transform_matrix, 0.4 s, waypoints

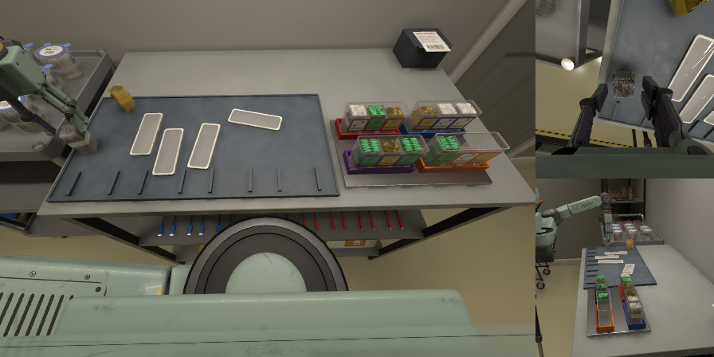R 565 442 94, 0 0 -100, 28 -96 0, 55. Base. Head -1 60. Camera 223 -1 433, 50 -1 -87, -2 -100 0
matrix: 0.961 0.275 -0.001 0.565 0.275 -0.961 -0.001 0.442 -0.001 0.000 -1.000 0.094; gripper: 0.055
base: 0.000 0.000 0.000
head: -0.019 1.046

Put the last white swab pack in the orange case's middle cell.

matrix: 0.961 0.276 0.001 0.565 0.276 -0.961 -0.001 0.442 0.001 0.001 -1.000 0.087
